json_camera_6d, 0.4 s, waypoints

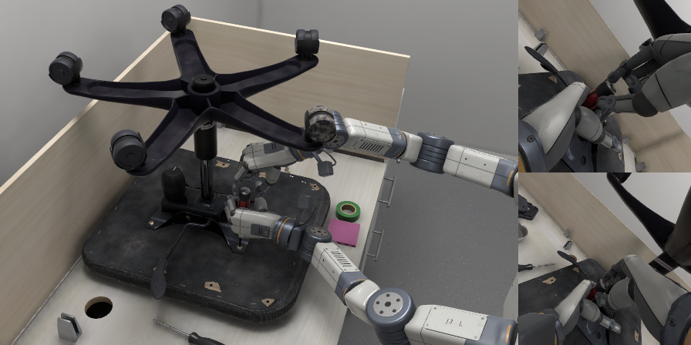R -28 42 1224, -39 74 55, -92 -25 -31, 10, tips 16 30 124, 16 64 125, 7 45 62, -10 43 56, -22 42 51. L -55 42 1298, -38 -59 71, 92 -21 32, 32, tips 15 12 123, 20 -33 76, 6 -35 74, -9 -31 73, -19 -33 68. Camera 1033, 3 -77 -63
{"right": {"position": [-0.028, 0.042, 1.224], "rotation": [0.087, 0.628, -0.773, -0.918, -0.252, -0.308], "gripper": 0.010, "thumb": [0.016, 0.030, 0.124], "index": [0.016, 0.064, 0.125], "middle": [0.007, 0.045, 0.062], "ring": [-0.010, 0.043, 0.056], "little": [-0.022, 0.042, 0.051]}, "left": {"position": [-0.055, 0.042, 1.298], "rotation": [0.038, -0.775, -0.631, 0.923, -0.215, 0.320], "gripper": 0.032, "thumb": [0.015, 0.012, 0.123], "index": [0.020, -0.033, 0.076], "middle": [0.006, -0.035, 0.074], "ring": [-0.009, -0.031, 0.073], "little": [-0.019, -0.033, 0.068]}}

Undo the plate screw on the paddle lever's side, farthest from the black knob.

{"right": {"position": [-0.034, 0.045, 1.225], "rotation": [0.088, 0.628, -0.773, -0.916, -0.254, -0.311], "gripper": 0.000, "thumb": [0.017, 0.045, 0.120], "index": [0.018, 0.047, 0.120], "middle": [0.007, 0.045, 0.062], "ring": [-0.010, 0.043, 0.056], "little": [-0.021, 0.042, 0.051]}, "left": {"position": [-0.057, 0.044, 1.298], "rotation": [0.031, -0.774, -0.633, 0.905, -0.247, 0.346], "gripper": 0.031, "thumb": [0.015, 0.012, 0.123], "index": [0.020, -0.034, 0.075], "middle": [0.006, -0.035, 0.074], "ring": [-0.009, -0.031, 0.073], "little": [-0.018, -0.033, 0.068]}}
